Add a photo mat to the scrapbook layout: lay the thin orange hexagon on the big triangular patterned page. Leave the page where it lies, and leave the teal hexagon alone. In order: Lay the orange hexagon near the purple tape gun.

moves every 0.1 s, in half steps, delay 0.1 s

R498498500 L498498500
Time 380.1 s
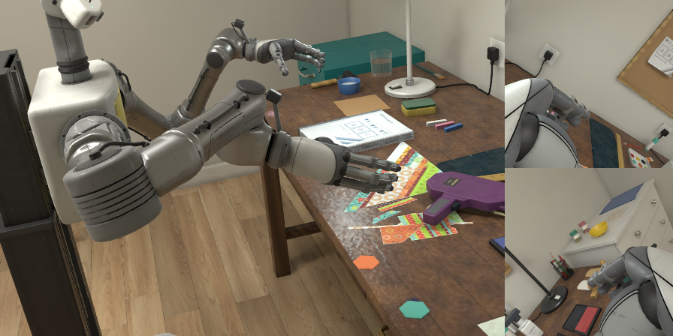C525 R537624507580538547549504413104t509490633i525612635m507613635r489613631e444590433 L519626670553532421417502445104t509510633i525388635m506387635r489387631e415681701

Ri499500500m500498500
Ri497500500m499479498r500489501
Ri494500500m498453484r499455493
Ri493500499m500442458r499437468
Rm501459454r500447443
Rm502483467r501476449
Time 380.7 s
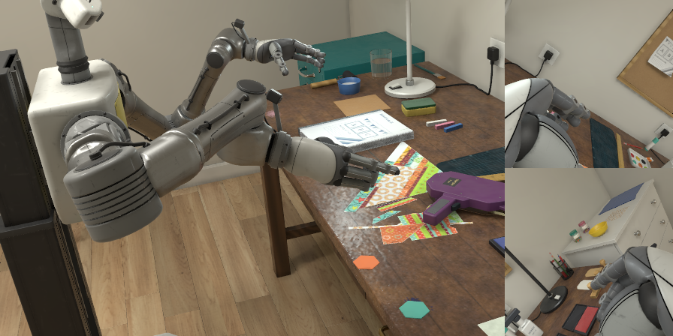C525 R537624507580538547549504413077t509490633i518612634m505555606r488556612e444590433 L519626669553532422417501444104t509510633i525388635m506387635r489387631e415681701

Rm501496487r501495477
Rm500499493r501499493
Rm500500495r500500497
hold
Rm500500499
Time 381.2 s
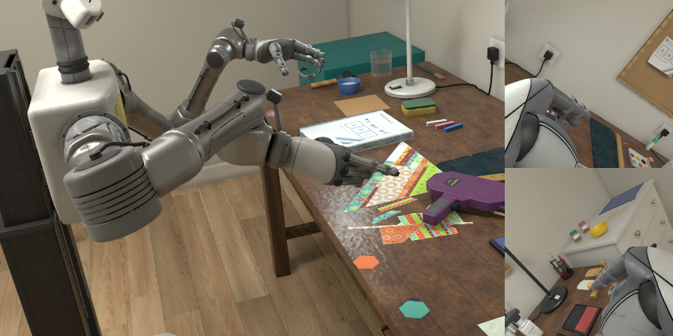C525 R537624507580538547549504413074t509490633i517612634m506547581r489543572e444590433 L519626669553532422417501444104t509510633i525388635m506387635r489387631e415681701

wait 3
R493508503498498502500t501504501i500492502
R489520504497498504500t501508501i499489502
R483534506495496505500t502510500i500487501
R480544509493494507500t502510500i500488499
R474554512488492512500t502510500i500490496
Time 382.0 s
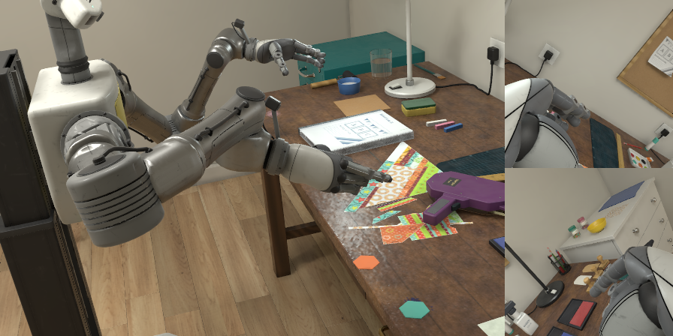C525 R535629508577542547551503414058t510499634i516599636m506547580r489543571e444592432 L519626669553532422417501444104t509510633i525388635m506387635r489387631e415681701

R470562514485490516500t502510496i500493496
R466566513483486520500t502510493i499496495
R461570514480484523500t501507498i500495498
R463570515480484525500t500514501i501483495m500500497r500500498
R467570515480484523500t500500499i500499499m500499500r501500500
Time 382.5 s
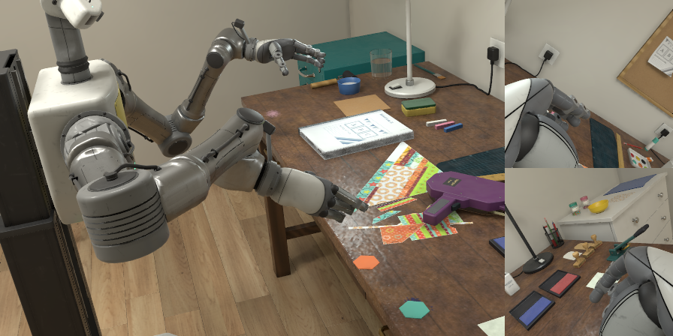C525 R525649511562563547561500421034t513516631i516583629m506547580r489543571e446599431 L519626669553532422417501444104t509510633i525388635m506387635r489387631e415681701

R471570516481486521500t500506497i500496500m500500499r500500499
R475568516483488520500t500513494i501492499m500500497r500501497
R481562517485490518500t500496498i500505499m500500501r500500501
R489556517488490514500t499498500i500502499m500500501r500500501
R496550516493492509500t498489501i499511501m500500503r500500503
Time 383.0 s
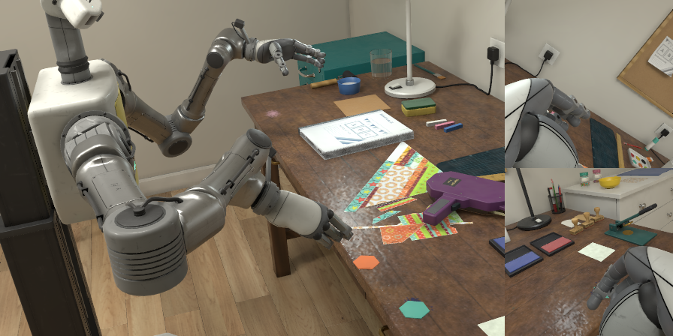C525 R520666515547577543568500427026t515522627i517580628m506547579r489543570e450611432 L519626669553532422417501444104t509510633i525388635m506387635r489387631e415681701

R500542512495496505500t499495500r500500501
R500532510497498504500
R503524509
R501512504
hold
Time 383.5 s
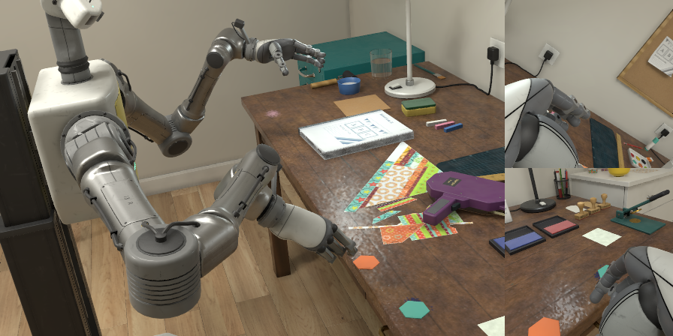C525 R520675518542580542571500429037t513514627i516587629m506547580r489543571e454622434 L519626669553532422417501444104t509510633i525388635m506387635r489387631e415681701

hold
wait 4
R496496499
hold
hold
hold
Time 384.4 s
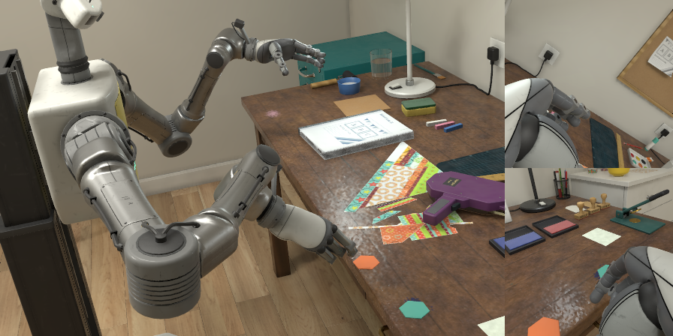C525 R520675518542580542571500429037t513514627i516587629m506547580r489543571e454622434 L519626669553532422417501444104t509510633i525388635m506387635r489387631e415681701

R507504507
R516510513
R525516520 L498500502
R531518523
R538522528498498500500
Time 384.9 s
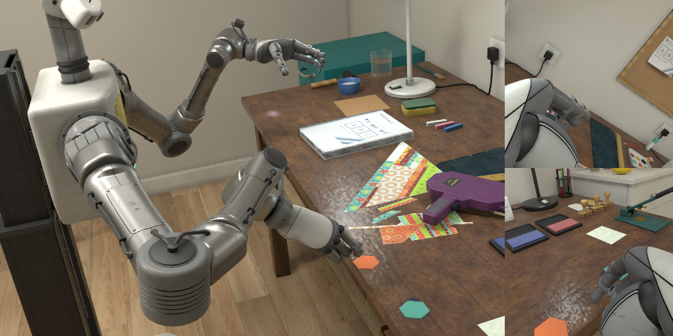C525 R524678521542580542571500429037t513514627i516587629m506547580r489543571e457627436 L519626670553532422417501444104t509510633i525388635m506387635r489387631e415681701

R544526533
R544530533500498500500
R538530530
R529530523
R520530517500500498500
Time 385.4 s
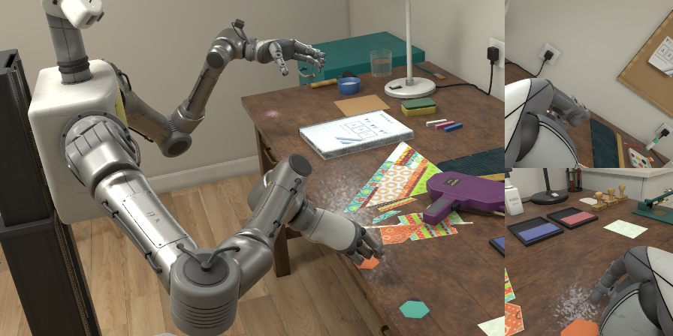C525 R535685528541581543572500430037t513514627i516587629m506547580r489543571e465640443 L519626670553532422417501444104t509510633i525388635m506387635r489387631e415681701

R513528510
R507526505
R502520502
R498512502 L498498500
R498506500
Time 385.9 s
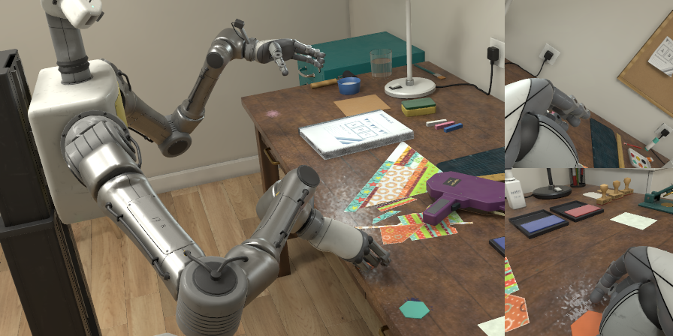C525 R538692531541580543572500430036t513515627i516587629m506547580r489543571e466646446 L519626670553532422417501444104t509510633i525388635m506387635r489387631e415681701

hold
R500506498t500498501
hold
Rt500501499i500499498
R498508498t501504496i500496495
R498508498i500496495
R498508498i500495497
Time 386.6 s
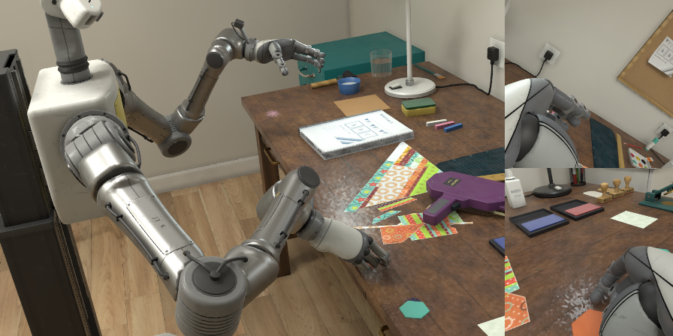C525 R538692531541580543572501431035t514515625i516585627m506547580r489543571e466646446 L519626670553532421417501444104t509510633i525388635m506387635r489387631e415681701

Ri500495499
R498504498t500502500
Ri501495500
Rt501504501i501495500
Rt501505501i501495500
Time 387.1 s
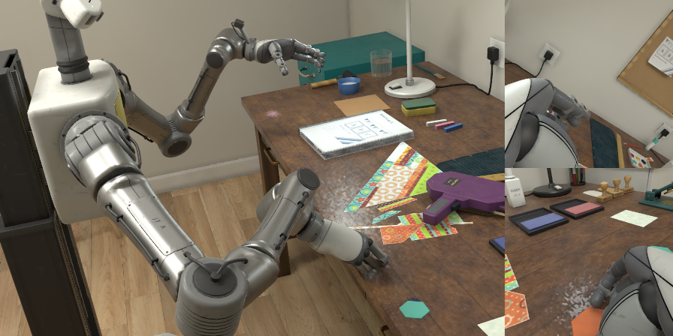C525 R538693531541580543572500430028t515519621i517578624m506547580r489543571e466647447 L519626670553532421417501444104t509510633i525388635m506387635r489387631e415681701

R500500498i501495500
R500496498t500502500i500497499m500500499
R500490498t500505500i500495498m500500497r500500497
R498482498t500505499m500500496
R498472500r500500497e502494498
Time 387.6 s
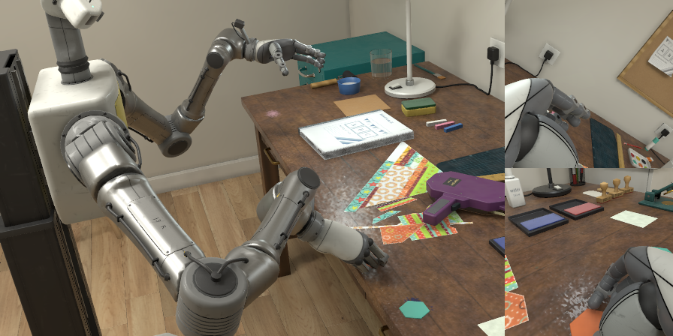C525 R538693531541581543572500430026t515519622i517576624m507547579r489543571e466646447 L519626670553532421417501444104t509510633i525388635m506387635r489387631e415681701

R498466500i501496499m500500497r500500497
R498460502m500500497
R498456500t500504499r500501498
R498470500
R498488500
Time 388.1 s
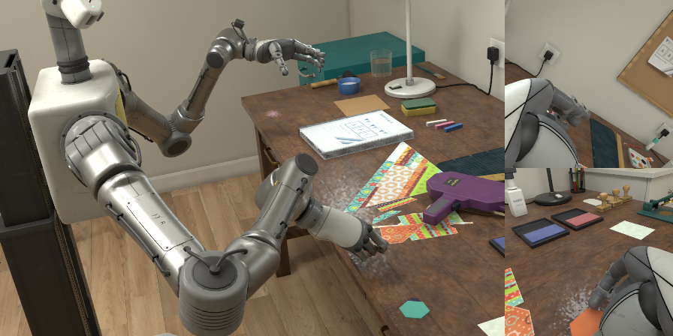C525 R538684530541580543572500430026t515520622i518576624m507547574r489544566e467642446 L519626670553532422417501444104t509510633i525388635m506387635r489387631e415681701

hold
hold
R501486506
R504474513
R511462524500498500500
R515458537
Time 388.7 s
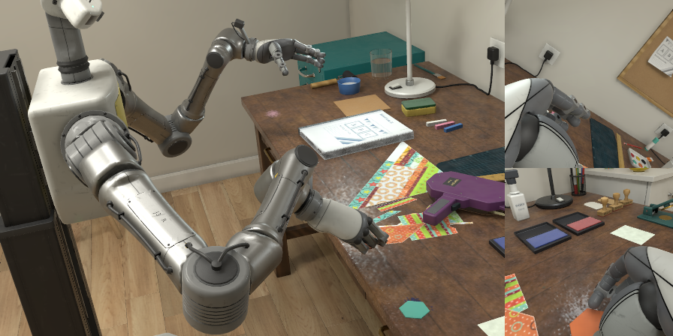C525 R539679532541580543572500430026t515519622i518576624m507547574r489544566e471641448 L519626670553532422417501444104t509510633i525388635m506387635r489387631e415681701

R522456556500498500500
R530460571
R538464585500498500500
R540470593500496500500
R542474599
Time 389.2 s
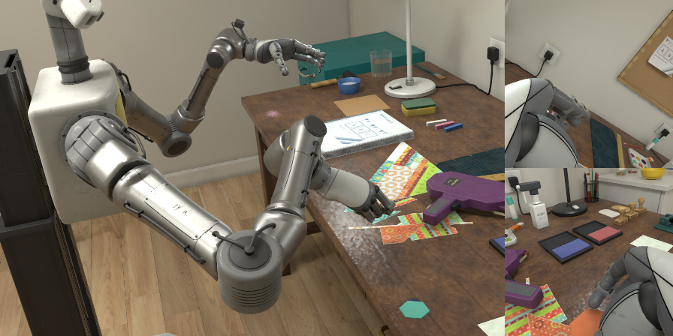C525 R545671547540581543573500431026t515519622i518576624m507547574r489544566e483643460 L519626670553532422417501444104t509510633i525388635m506387635r489387631e415681701

R541480601500496498500e568492595
R543486602e567468591
R544490600500496498500t500505499i500495498m500500499r500500499e559464590
R544494600t501506499m500501498r500501498e553464591
R543498602502496500500i501494498m500501497e545468592
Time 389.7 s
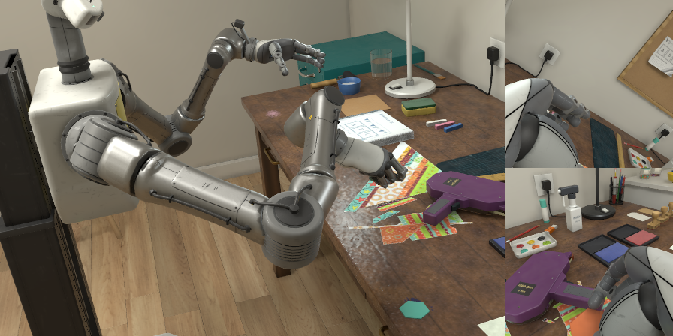C525 R557666573539581544575500434026t515519622i517576624m507547574r489544565e500639483 L519626670553532422417501444104t509510633i525388635m506387635r489387631e415681701

R544504600r500501498e536478595
R544508600500496500500e530476594
R544518598m500500499e524480595
R544524596502498498500e519476598
R539534591502498498500e514474595
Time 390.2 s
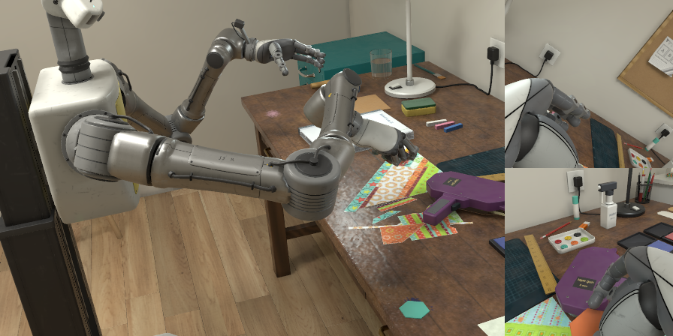C525 R568668599537581545577500436026t515519622i518576624m507548571r489546563e510632508 L519626670553532422417501444104t509510633i525388635m506387635r489387631e415681701

R536540580e508476592
R531550565e502486581
R523556550e496500566
R515556535e494506554
R509554522e494508542
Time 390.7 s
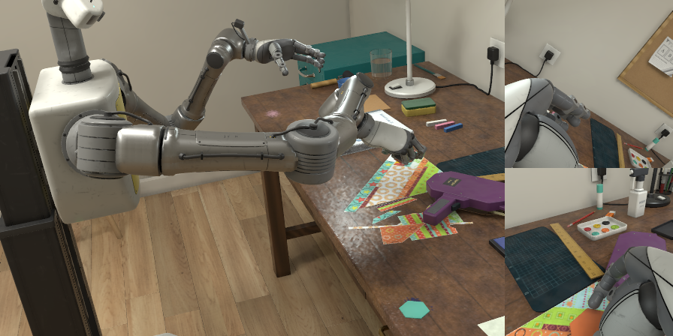C525 R577680619537581545578500437026t515519622i518576624m507548570r489546563e512627531 L519626670553532422417501444104t509510633i525388635m506387635r489387631e415681701

R505546509e494508525
R504540503e495508519
R500528500e496504514
R498518498t501505500i500495499e498500512
R499508496t501504500i500496499m500500501r500500501e499498508
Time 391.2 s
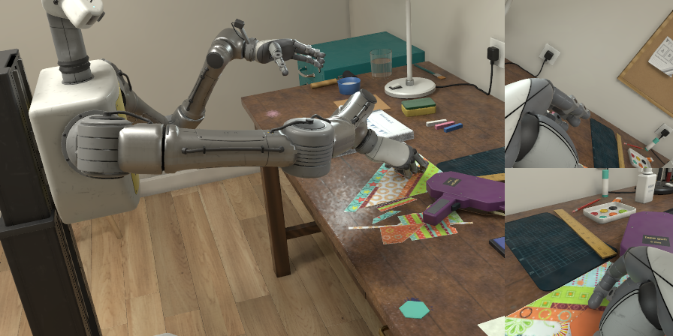C525 R579692623537581546578500437026t515519622i518576624m507548570r489546563e510628538 L519626670553532421417501444104t509510633i525388635m506387635r489387631e415681701

Rm500499502r500499501
Rt501504499m500499503r500499502
hold
hold
hold
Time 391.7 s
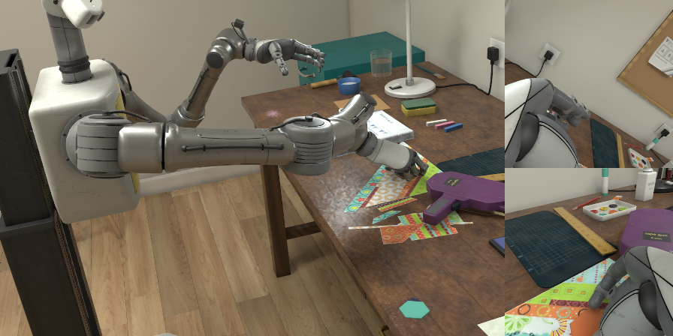C525 R579693623538581546578500437026t515520622i517576624m507547573r489545565e510628538 L519626670553532421417501444104t509510633i525388635m506387635r489387631e414681701

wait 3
Rt500502500i500498500
Rt500500501i500499500
Rt500499500i500501500
hold
Rt500498500i500502500
Rt500498501i500502500
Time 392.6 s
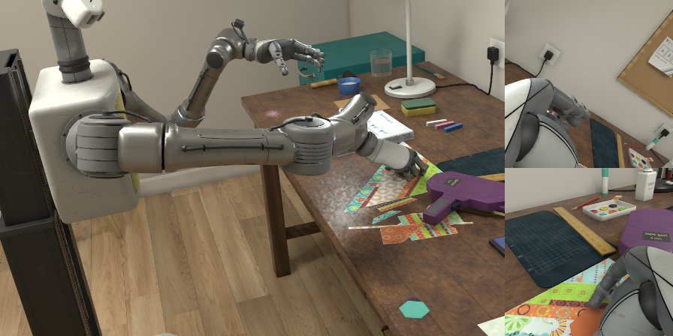C525 R579693623537581546578500437026t514519622i517576624m507547573r489545565e510628538 L519626670553532421417501444104t509510633i525388635m506387635r489387631e414681701

Rt499495504i500504500
Rt499495504
R498500498t499494503
Rt499494502
R498500498t499493502
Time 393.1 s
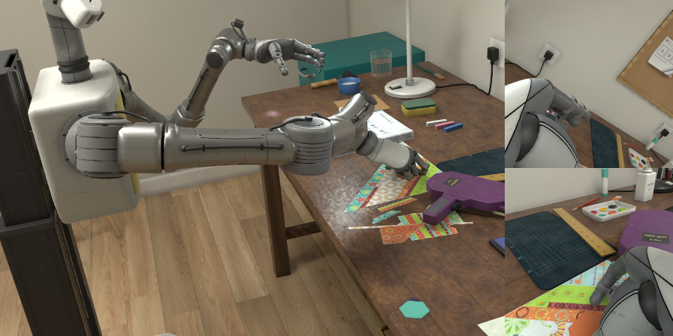C525 R579692623537580546578500437030t514518625i517581624m507547573r489545565e511628538 L519626670553532421417501444104t509510633i525388635m506387635r489387631e414681701

R496492497t499493501
R494480497
R493464493t499496499
R488448486t500503499i499503500m500500503r500499503
R481438477t501505498m500500505r500499505
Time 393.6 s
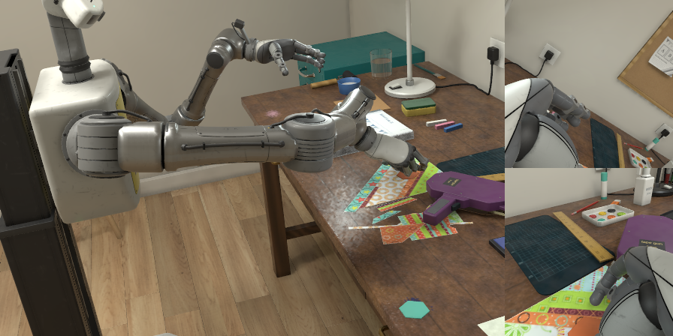C525 R578687622538581546578500437037t513511626i517581624m507547573r489545565e511625536 L519626670553532421417501444104t509510633i525388635m506387635r489387631e414681701

R475436466t501506498i499502500m500500505r500499505
R466434456500498500500t501504497m500500504
R463438454r500500502
R463446454
R468456459
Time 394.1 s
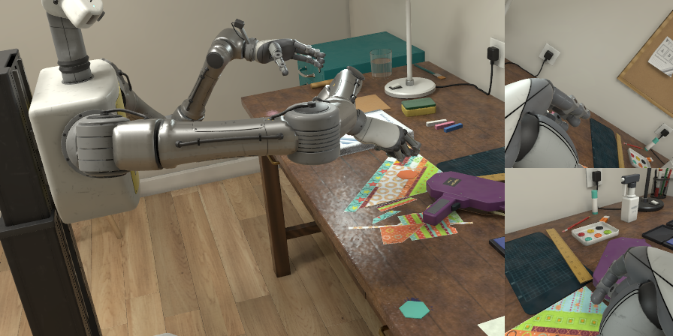C525 R571672613538580546578500437031t514518623i516583624m507547580r489543571e513615524 L519626670553532421417501445104t509510633i525388635m506387635r489387631e414681701

R471464463
R474472470
R480478475
R487486482
R493492491
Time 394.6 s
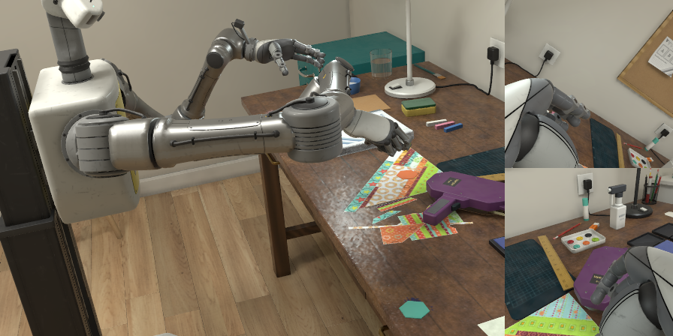C525 R564664604537580546578500437031t514518622i516583624m507547580r489544571e513609513 L519626670553532421417501445104t509510633i525388635m506387635r489387631e414681701

hold
hold
hold
hold
hold
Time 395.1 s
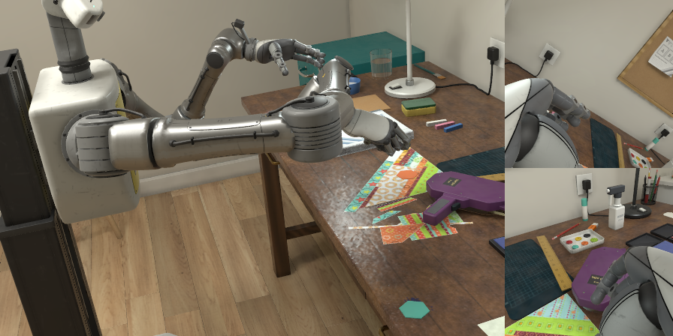C525 R564664604537580546578500437031t514518622i516583624m507547580r489544571e513609513 L519626670553532421417501444104t509510633i525388635m506387635r489387631e414681701

hold
hold
hold
hold
hold
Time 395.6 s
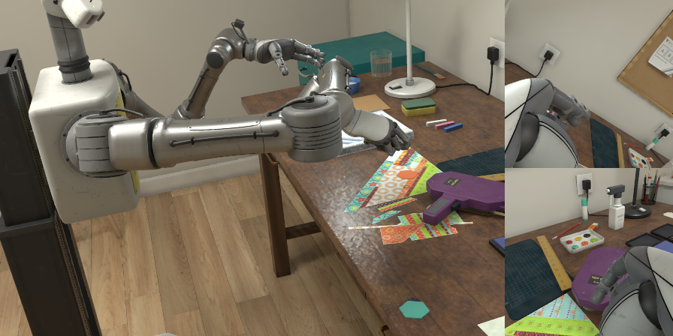C525 R564664604537580546578500437031t514518622i516583624m507547580r489544571e513609513 L519626670553532421417501444104t509510633i525388635m506387635r489387631e414681701

done
